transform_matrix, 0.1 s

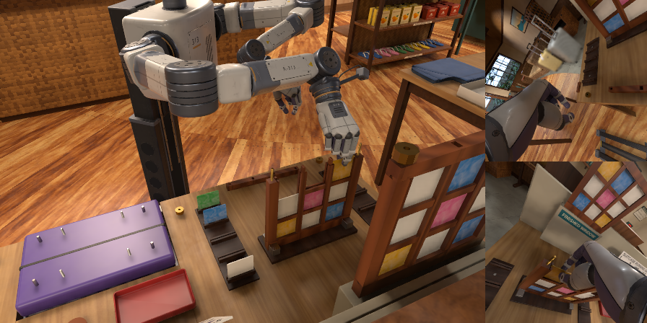R 627 -265 240, 10 -10 -99, 59 -80 13, 0, tips 15 38 124, 17 55 126, 6 45 63, -10 43 56, -22 42 50. L 420 26 182, 14 24 -96, -98 15 -11, 3, tips 15 -34 124, 16 -60 125, 7 -44 74, -10 -40 66, -21 -39 59. Base. Camera 663 -941 719, -32 73 -60, 93 38 -3
right matrix: 0.803 0.587 0.097 0.627 0.595 -0.798 -0.096 -0.265 0.020 0.135 -0.991 0.240; gripper: 0.000; thumb: 0.015 0.038 0.124; index: 0.017 0.055 0.126; middle: 0.006 0.045 0.063; ring: -0.010 0.043 0.056; little: -0.022 0.042 0.050
left matrix: -0.122 -0.982 0.144 0.420 -0.959 0.154 0.240 0.026 -0.257 -0.109 -0.960 0.182; gripper: 0.003; thumb: 0.015 -0.034 0.124; index: 0.016 -0.060 0.125; middle: 0.007 -0.044 0.074; ring: -0.010 -0.040 0.066; little: -0.021 -0.039 0.059
base: 0.000 0.000 0.000

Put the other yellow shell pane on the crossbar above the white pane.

right gripper: 0.003; thumb: 0.015 0.034 0.124; index: 0.016 0.060 0.126; middle: 0.006 0.044 0.068; ring: -0.010 0.041 0.060; little: -0.021 0.039 0.054
left matrix: -0.122 -0.982 0.144 0.420 -0.959 0.154 0.239 0.026 -0.257 -0.109 -0.960 0.182; thumb: 0.016 -0.033 0.124; index: 0.015 -0.061 0.125
